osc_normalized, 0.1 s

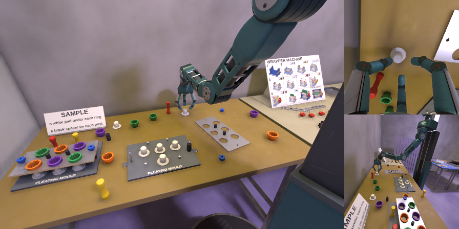R 591 -138 64, -1 1 -100, -86 52 1, 49, tips 0 -32 152, 28 16 152, -28 16 153. Base. Camera -123 413 511, 74 -47 -49, -55 -83 -3

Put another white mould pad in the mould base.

[0.015, -0.008, -0.004, -0.003, -0.003, -0.009, 0.34, 0.000, 0.000, 0.000, 0.000, 0.000, 0.000, 0.000, 0.000, 0.000, 0.000, 0.000, 0.000]
